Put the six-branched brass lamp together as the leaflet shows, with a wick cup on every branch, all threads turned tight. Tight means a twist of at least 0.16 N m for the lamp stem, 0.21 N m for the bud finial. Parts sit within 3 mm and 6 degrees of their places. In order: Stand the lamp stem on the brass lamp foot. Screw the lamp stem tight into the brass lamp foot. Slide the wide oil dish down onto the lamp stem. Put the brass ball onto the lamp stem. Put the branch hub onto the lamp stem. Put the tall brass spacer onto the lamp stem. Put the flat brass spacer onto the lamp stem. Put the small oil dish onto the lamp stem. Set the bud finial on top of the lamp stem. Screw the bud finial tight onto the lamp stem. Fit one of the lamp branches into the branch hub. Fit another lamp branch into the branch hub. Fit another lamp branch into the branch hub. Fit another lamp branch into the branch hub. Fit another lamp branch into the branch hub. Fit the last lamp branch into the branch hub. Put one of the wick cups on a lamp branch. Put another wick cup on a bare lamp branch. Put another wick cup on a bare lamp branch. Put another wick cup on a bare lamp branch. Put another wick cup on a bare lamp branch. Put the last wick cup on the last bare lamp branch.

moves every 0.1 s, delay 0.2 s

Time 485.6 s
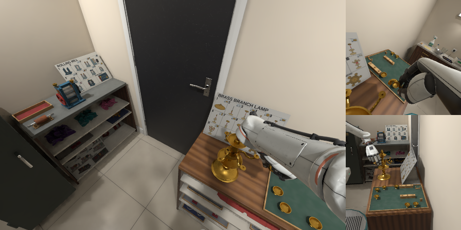C541 R602641331513597518593494465003t521554676i534578678m508579678r485560580l469560572e552531235

R447490496498529503500
R445489499498530503500
R446490502499530503500
R446490505499529503500
R448490508499528503500
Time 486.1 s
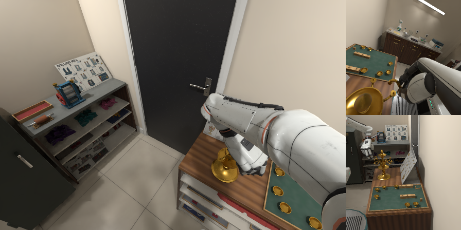C541 R573634328520598509560495420003t521554676i534578678m508579678r485560580l469560572e550533250

R449490514499528503500
R452493520500526503500
R458499529500525503500
R469505538500524503500
R486513545501523503500
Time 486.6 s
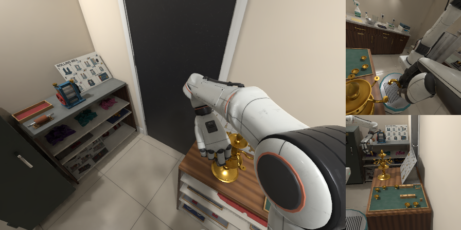C541 R546629335521598498513495401003t521554676i534578678m508579678r485560580l469560572e544540270

R504521545501521503500
R516525539501518503500
R522525534502516503500
R522521527503513502500
R519517520503509502500
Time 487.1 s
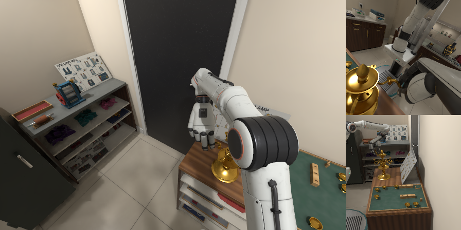C541 R545639357517598488472494404003t521554676i534578678m508579678r485560580l469560572e546558295

R516513515502506501500
R513511512502504501500
R508507507502503501500
R504502503
hold
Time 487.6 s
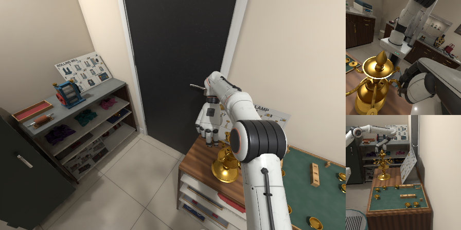C541 R553647367515598487458495409003t521554676i534578678m508579678r485560580l469560572e552570305

hold
hold
R505500497502500501500t503518494i498489496r500501499
R511500494503500502500
R514499493503500503500
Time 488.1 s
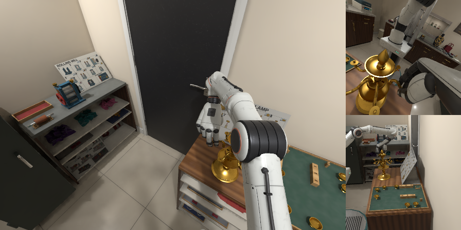C541 R554648367514598488457495410003t521554676i534578678m508579678r485560580l469560572e553571305

R512499494
R508500496501500501500
R503500497501500501500
R500501497
R500502497
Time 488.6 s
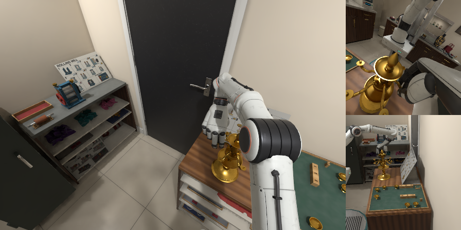C541 R560648366511599492458497409003t521554676i535578678m508579678r486561579l469560572e556566302

R500502497
R500502497
hold
R501501498
R502501499
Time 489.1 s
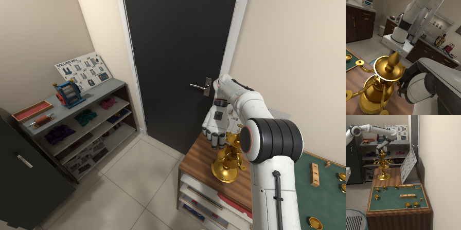C541 R560650365511599492458497409003t521554676i535578678m508579678r486561579l469560572e556565301

R502501500
R501502499
R500503498
hold
Rm500491495
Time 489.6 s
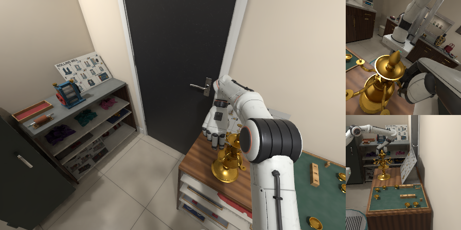C541 R560651365511599492458497409003t521554676i535577678m508579678r486561579l469560572e557566302

hold
hold
R500496499
R501492499
R501490498
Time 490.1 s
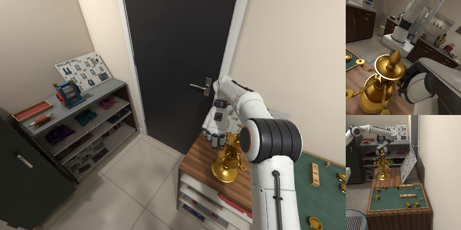C541 R560651365511599492458497409003t521554676i535577678m509579678r486561579l469560572e556566302

R499491499
R494494502
R488497504
R486499504
R487499504
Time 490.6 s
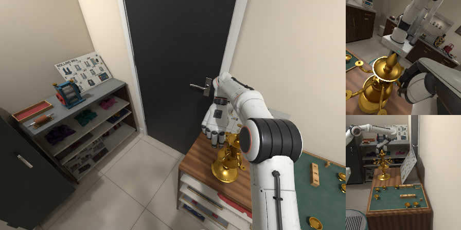C541 R558648366510599492458498409003t521554676i535577678m509579677r486561579l469560572e556566301

R493499503
hold
hold
hold
hold
